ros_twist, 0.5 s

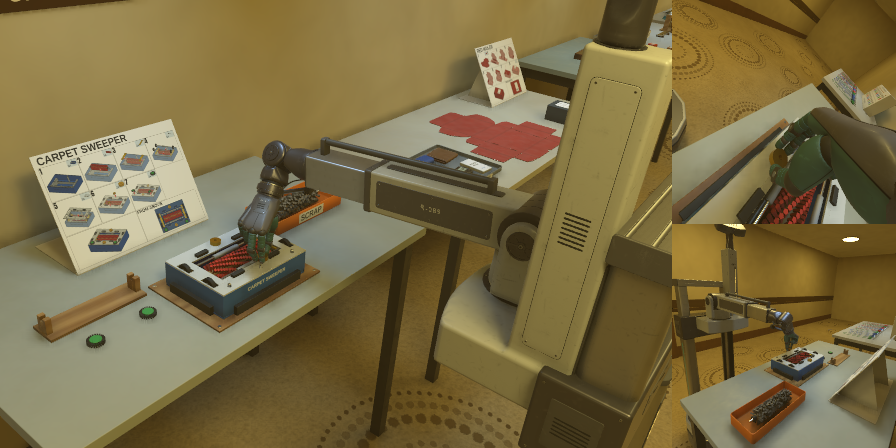R 625 137 104, 1 -1 -100, -29 96 -1, 22, tips 15 29 122, 24 66 122, 6 66 123, -8 28 65, -17 31 57. Base. Camera -285 1101 912, 52 -71 -48, -78 -62 8

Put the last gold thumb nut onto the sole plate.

twist: {linear: {x: 0.001, y: 0.004, z: -0.011}, angular: {x: 0.00, y: 0.00, z: 0.01}}
gripper: {position: 0.007}
thumb: {thumb_x: 0.000, thumb_y: 0.000, thumb_z: 0.000}
index: {index_x: 0.000, index_y: 0.000, index_z: 0.000}
middle: {middle_x: 0.000, middle_y: 0.000, middle_z: 0.000}
ring: {ring_x: 0.000, ring_y: 0.000, ring_z: 0.000}
little: {little_x: 0.000, little_y: 0.000, little_z: 0.000}
cmd_vel: {linear: {x: 0.000, y: 0.000}, angular: {z: 0.000}}
